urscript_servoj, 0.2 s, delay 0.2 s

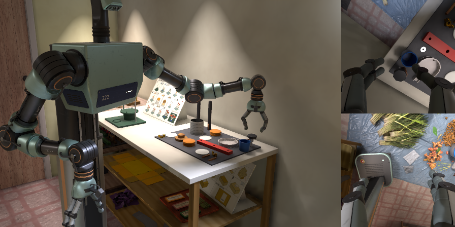R joints -45 6 140 1 -95 93, 185 -261 825, 0 -6 -100, 1 -100 6, 126, tips 0 -75 146, 12 74 147, -12 74 147. L joints 33 47 66 40 -105 -7, 504 586 963, 0 0 -100, -98 -19 0, 59, tips 0 39 146, 12 -38 147, -12 -38 147. Torso joints 759. Base. Camera 858 -841 1426, -49 83 -27, 86 51 1
servoj([-0.7806, 0.0980, 2.4434, 0.0092, -1.6605, 1.6310]) # right
rq_move(0) # right
set_thumb([0.000, -0.075, 0.146]) # right
set_index([0.012, 0.074, 0.147]) # right
set_middle([-0.012, 0.074, 0.147]) # right
servoj([0.5675, 0.8177, 1.1508, 0.6906, -1.8307, -0.1254]) # left
rq_move(135) # left
set_thumb([0.000, 0.039, 0.146]) # left
set_index([0.012, -0.038, 0.147]) # left
set_middle([-0.012, -0.038, 0.147]) # left
set_torso([0.759])
set_base([0.000, 0.000, 0.0000])

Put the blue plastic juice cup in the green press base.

servoj([-0.7806, 0.0986, 2.4424, 0.0096, -1.6599, 1.6314]) # right
servoj([0.5865, 0.8606, 0.9733, 0.6941, -1.7209, -0.3710]) # left
rq_move(134) # left
